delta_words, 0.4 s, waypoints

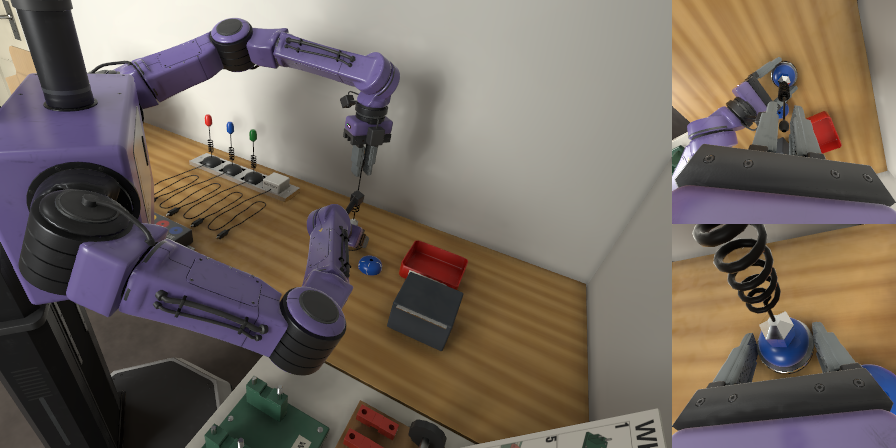R 103 608 815, 33 64 69, 91 0 -43, 71. L 104 409 816, 0 100 0, 92 0 39, 19. Base. Camera 627, 6 57 82, 99 -11 0

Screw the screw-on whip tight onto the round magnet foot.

R right 0 tipaway 0 close 10 L down 1 ccw 66 B500500500
